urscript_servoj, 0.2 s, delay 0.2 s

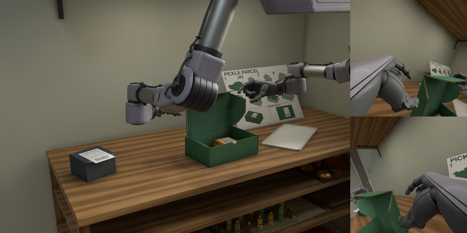R joints -2 21 87 104 -58 -34, 445 -168 199, -2 90 -44, 92 18 35, 35, tips 15 12 124, 23 80 126, 5 44 75, -11 40 66, -27 38 60. L joints -5 23 89 107 -54 -34, 442 180 199, 4 -90 -43, -93 13 -35, 29, tips 15 -16 124, 23 -77 125, 5 -44 74, -11 -40 66, -27 -38 59. Torso joints 611. Base. Camera -658 817 525, 83 -48 -27, -51 -86 -3
servoj([-0.0386, 0.3631, 1.5245, 1.8230, -1.0043, -0.5872]) # right
rq_move(162) # right
set_thumb([0.015, 0.012, 0.124]) # right
set_index([0.023, 0.080, 0.126]) # right
set_middle([0.005, 0.044, 0.075]) # right
set_ring([-0.011, 0.040, 0.066]) # right
set_little([-0.027, 0.038, 0.060]) # right
servoj([-0.0802, 0.3951, 1.5553, 1.8668, -0.9348, -0.5911]) # left
rq_move(178) # left
set_thumb([0.015, -0.016, 0.124]) # left
set_index([0.023, -0.077, 0.125]) # left
set_middle([0.005, -0.044, 0.074]) # left
set_ring([-0.011, -0.040, 0.066]) # left
set_little([-0.027, -0.038, 0.059]) # left
set_torso([0.611])
set_base([0.000, 0.000, 0.0000])

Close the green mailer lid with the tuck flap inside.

servoj([-0.0202, 0.3390, 1.5153, 1.7934, -1.0074, -0.5734]) # right
rq_move(172) # right
set_thumb([0.015, 0.014, 0.124]) # right
set_index([0.024, 0.077, 0.126]) # right
set_little([-0.027, 0.037, 0.059]) # right
servoj([-0.0841, 0.3957, 1.5622, 1.8604, -0.9239, -0.5822]) # left
rq_move(179) # left
set_thumb([0.016, -0.017, 0.124]) # left
set_middle([0.005, -0.044, 0.073]) # left
set_ring([-0.012, -0.040, 0.066]) # left
set_base([0.000, 0.000, 0.0003])
